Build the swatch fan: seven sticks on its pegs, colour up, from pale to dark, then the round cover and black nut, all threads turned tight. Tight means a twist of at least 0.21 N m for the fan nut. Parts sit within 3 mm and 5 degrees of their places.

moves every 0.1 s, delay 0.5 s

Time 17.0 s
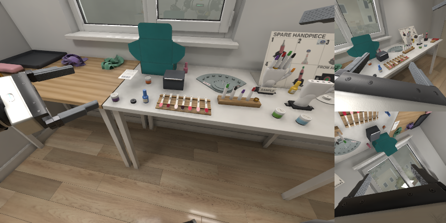C543 R549503321457529586413461470110e622540273 L450542320570507571564538434110e394586230 E488543

hold
R500498500 L500498500
R500493500e500492500 L500492500e500492500
R500485500e499486501 L500485500e500484499
R500479500e500479500 L500479500e500479500
R500474500e502471495 L500475500e499477503
R500474500e502472496 L500475500e499477503
R500477500e501476498 L500477500e499478501
R500479500e500479500 L500479500e500479500
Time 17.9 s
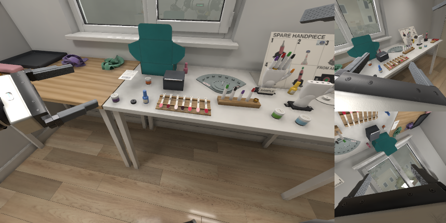C543 R549503321457529586413460470110e623540273 L450541320570507571564539434110e394587230 E488543

R500479500e500479500 L500479500e500479500
R500480500e499481501 L500480500e500480499
R500480500e500480501 L500480500e500480500
R500481500e499482501 L500481500e500481499
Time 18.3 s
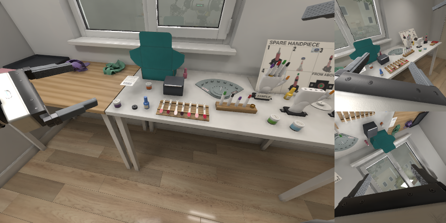C543 R549502321457529586413461470110e623538272 L450540320570507571564538434110e394587231 E488543

R500481500e499482502 L500481500e501481499
R500485500e497488506 L500485500e502482496
R500491500e497494506 L500492500e502488496
hold
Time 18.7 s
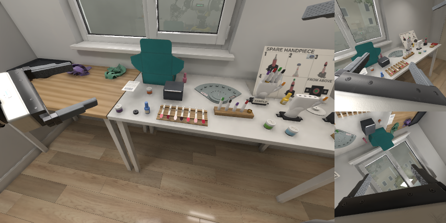C543 R549502321457529586413461470110e623538271 L450540320570507571564538434110e394587231 E488543

hold
hold
hold
L500499500
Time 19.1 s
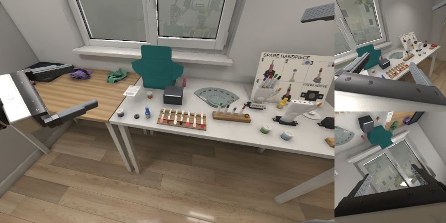C543 R549503321457529586413461470110e622540274 L450542320570507571564539434110e394586230 E488543

B501500497
B505500489
B510500476
L501500501 B516499463
B520499452
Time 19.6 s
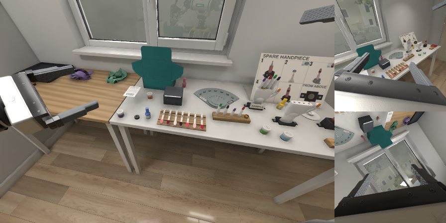C543 R549503321457529586413461470110e622540273 L450542320570507571564538434110e394586230 E488543

R501500500 L501500501 B524499443
R501500500 B527499435
L500500501 B530498429
L501500501 B532498425
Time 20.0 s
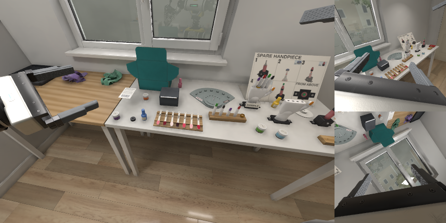C543 R549503321457529586413461470110e622540274 L450542320570507571564538434110e395586228 E488543

R501500500 B532498424
B531498425
B530497428
B528498433
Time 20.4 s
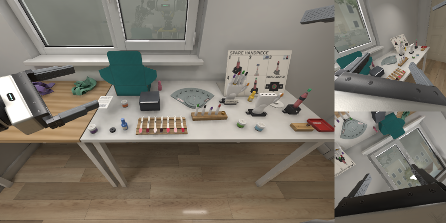C543 R549503321457529586413461470110e622540274 L450542320570507571564538434110e395586230 E488543

B525498440
B521499449
B517499460
R499500500 L499500499 B512500472
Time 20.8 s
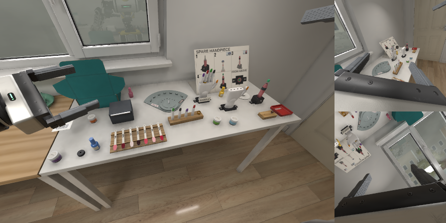C543 R549503321457529586413461470110e622540274 L450542320570507571564538433110e395586230 E488543

B506500484
B502500497
B504500511
B509500524
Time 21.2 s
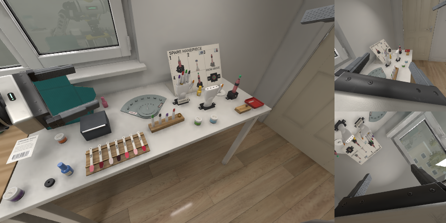C543 R549503321457529586413460470110e622540274 L450542320570507571564538433110e394586230 E488543

R498501503 L498501501 B515501536
B520501546
B524501556
L499500500 B528501564
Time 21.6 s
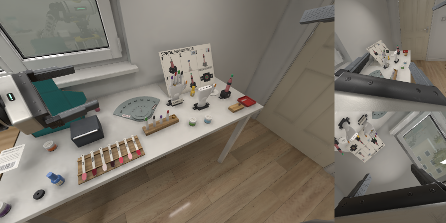C543 R549503321457529586413460470110e622540273 L450542320570507571564539434110e394586230 E488543

B530502571
B531502575
R498499500 B532503576
B532502575
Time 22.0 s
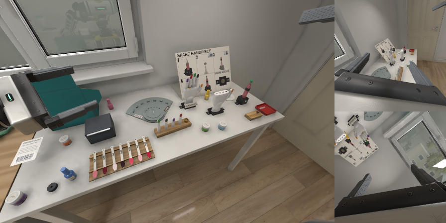C543 R549503322457529586413461470110e624539270 L449542320570507571564539434110e395586231 E488543

B530502572
B528502568
B525502561
R500500499 B521501551
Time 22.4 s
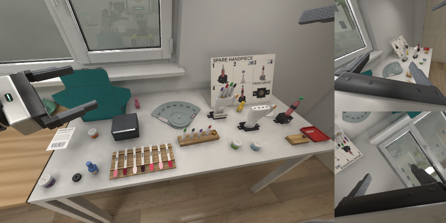C543 R549503322457529586413461470110e624539268 L449542320570507571564538434110e395586231 E488543

R501500499 B517501541
B512500529
R501500499 L501499500 B507500517
R502500498 L502499500
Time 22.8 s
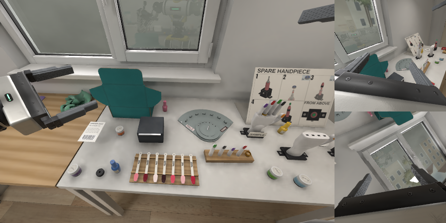C543 R549503322457529586413461470110e623539273 L449542320570507571564538434110e394586229 E488543

hold
hold
hold
hold
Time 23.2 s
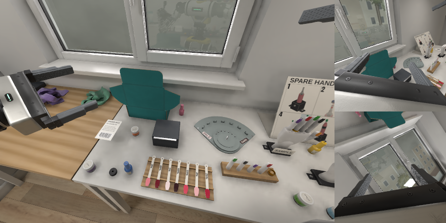C543 R549503322457529586413461470110e623539273 L449542320570507571564538433110e394586229 E488543

E495504
E475517
E447535
E427548
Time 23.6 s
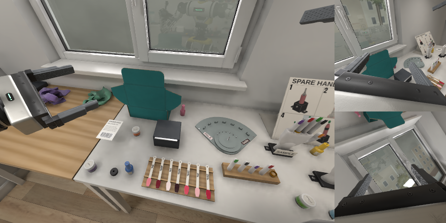C543 R549503321457529586413461470110e622540274 L450542320570507571564539434110e394586230 E488543

E427548
E448534
hold
hold
hold
